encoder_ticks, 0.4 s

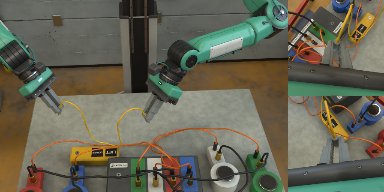R joints 56 67 -82 106 -93 33 -33, 571 -284 225, 36 54 -76, 87 -48 8, 12. L joints 53 29 -68 98 -130 56 -1, 643 3 260, 41 -50 -76, -87 -47 -15, 12. Torso joints 894. Base. Camera 1355 -41 1108, -68 3 -73, 5 100 0
2690,2811,1112,3256,995,2425,1678,12,2651,2373,1273,3162,574,2687,2032,12,894,0,0,2048

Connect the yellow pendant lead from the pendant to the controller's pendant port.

2549,2717,1185,3109,1218,2288,1419,0,2592,2251,1303,2959,520,2491,2033,0,894,0,0,2048
